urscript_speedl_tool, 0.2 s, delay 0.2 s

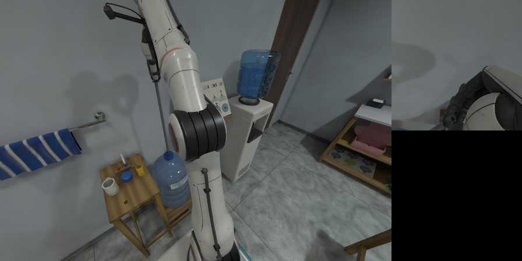R -183 155 626, 1 100 0, -26 0 96, 5, tips 22 52 176, 34 82 178, 9 76 178, -15 61 79, -31 59 72. Base. Camera 698, 0 60 80, 100 0 0

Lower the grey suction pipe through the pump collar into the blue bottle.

speedl(in_tool([0.005, 0.001, 0.001, 0.00, 0.00, 0.00]), a=5)
rq_move(255)
set_thumb([0.000, 0.000, 0.000])
set_index([0.000, 0.000, 0.000])
set_middle([0.000, 0.000, 0.000])
set_ring([0.000, 0.000, 0.000])
set_little([0.000, 0.000, 0.000])
set_base([0.000, 0.000, 0.00])
